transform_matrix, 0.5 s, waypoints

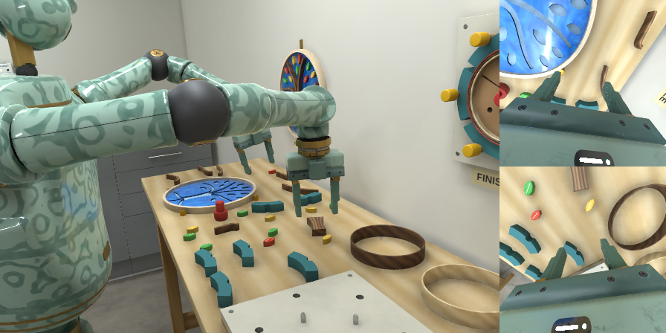R 604 -80 108, 1 0 -100, 99 -14 1, 64. L 559 348 103, 19 6 -98, 93 31 20, 79. Base. Camera 374 -814 416, 13 96 -26, 99 -15 -8
right matrix: 0.141 0.990 0.008 0.604 0.990 -0.141 -0.001 -0.080 0.000 0.008 -1.000 0.108; gripper: 0.064
left matrix: -0.314 0.930 0.192 0.559 0.949 0.309 0.056 0.348 -0.007 0.200 -0.980 0.103; gripper: 0.079
base: 0.000 0.000 0.000

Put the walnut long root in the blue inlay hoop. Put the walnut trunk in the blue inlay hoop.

right matrix: 0.141 0.990 0.007 0.605 0.990 -0.141 0.000 -0.081 0.001 0.007 -1.000 0.108
left matrix: -0.314 0.930 0.192 0.559 0.949 0.309 0.057 0.347 -0.007 0.200 -0.980 0.103
base: 0.030 0.116 -0.028
